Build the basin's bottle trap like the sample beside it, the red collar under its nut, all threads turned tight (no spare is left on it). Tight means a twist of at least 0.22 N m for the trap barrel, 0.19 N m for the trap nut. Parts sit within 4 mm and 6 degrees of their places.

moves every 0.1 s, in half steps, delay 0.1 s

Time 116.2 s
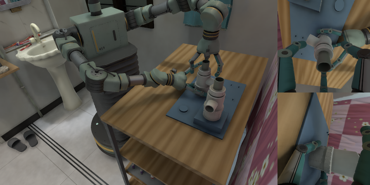C538 R562639433595530511531420448126t500476652i582547640m418547640e440603408 L563612424499600501401500484103t500559646i551470647m448470647e553552493

Rt500522491i490494506m496503497
Rt500517493i493496504m499501500
Rt500508496
Rt500503498
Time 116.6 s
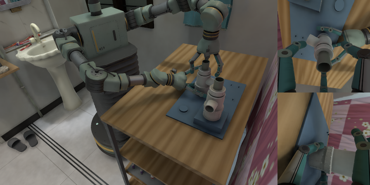C538 R562639433595530511531420448109t500496644i572542646m414550637e440603408 L563612424499600501401500484103t500559646i551470647m448470647e553552493

Rt500502497
hold
Rt500500499
Rt500498501
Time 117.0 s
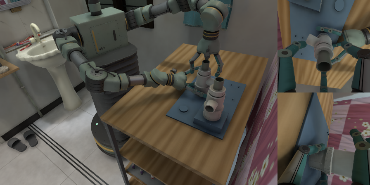C538 R562639433595530511531420448108t500496642i572541646m414550638e440603408 L563612424499600501401500484103t500559646i551470647m448470647e553552493

Rt500496503
R492496501t500495505 L496492502
R474490499t500497504 L496472502
R454484497t500500501 L496448502
R439476497e455484466 L496420502
